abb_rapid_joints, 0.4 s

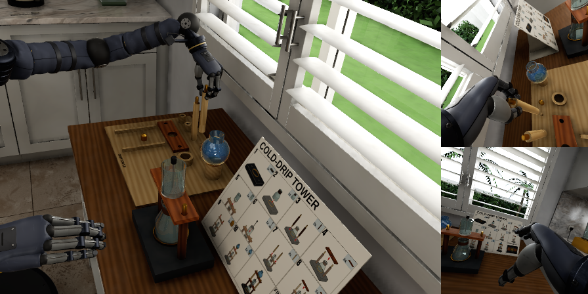R joints 67 66 -61 112 -93 25 -160, 578 -165 1040, 30 61 -73, 76 31 57, 96, tips 15 -12 123, 21 106 124, 4 106 125, -13 107 122, -28 104 102. L joints 60 69 -27 63 85 -84 -34, 549 583 989, 0 0 -100, -94 35 0, 14, tips 15 -33 125, 24 -61 125, 6 -62 126, -10 -43 56, -21 -41 54. Torso joints 613. Base. Camera 916 -548 1562, -21 81 -55, 94 31 10
T_ROB_R: MoveAbsJ [66.7,66.2,-60.7,111.8,-93.1,24.7,-159.9], vmax, fine, tool0;
T_ROB_R: g_MoveTo 96.0;
T_ROB_R: Set_thumb [15.0,-12.0,123.1];
T_ROB_R: Set_index [21.1,105.7,124.2];
T_ROB_R: Set_middle [4.0,106.3,125.3];
T_ROB_R: Set_ring [-12.5,106.7,121.6];
T_ROB_R: Set_little [-28.1,104.4,102.2];
T_ROB_L: MoveAbsJ [59.7,69.1,-27.5,63.3,85.2,-83.8,-34.0], vmax, fine, tool0;
T_ROB_L: g_MoveTo 14.2;
T_ROB_L: Set_thumb [15.2,-32.7,124.7];
T_ROB_L: Set_index [24.3,-61.3,125.3];
T_ROB_L: Set_middle [6.4,-62.4,125.5];
T_ROB_L: Set_ring [-10.1,-43.3,56.0];
T_ROB_L: Set_little [-21.1,-40.5,54.1];
Set_torso [613.5];
Set_base [0.0,0.0,0.0];

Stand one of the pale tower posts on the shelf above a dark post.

T_ROB_L: MoveAbsJ [70.6,64.1,-29.0,68.6,79.2,-92.1,-23.6], vmax, fine, tool0;
T_ROB_L: g_MoveTo 0.0;
T_ROB_L: Set_thumb [16.1,-46.8,120.4];
T_ROB_L: Set_index [22.9,-55.0,123.2];
T_ROB_L: Set_middle [6.1,-54.9,122.5];
T_ROB_L: Set_ring [-10.0,-42.8,55.8];
T_ROB_L: Set_little [-20.4,-40.5,54.5];
Set_base [-0.1,0.0,0.0];
